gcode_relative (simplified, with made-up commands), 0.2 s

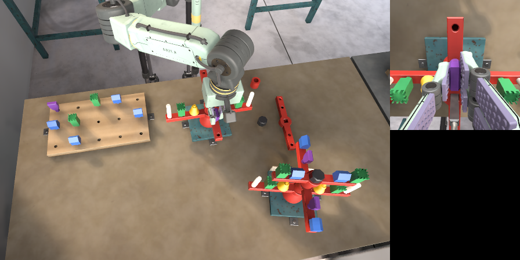R 771 99 152, -6 0 -100, 6 -100 0, 11. Camera 1126 -23 776, -45 8 -89, 13 99 2

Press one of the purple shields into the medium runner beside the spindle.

G91 G1 X-0.4 Y0.0 Z6.3 A-0.1 B-1.9 C0.0 S0.5
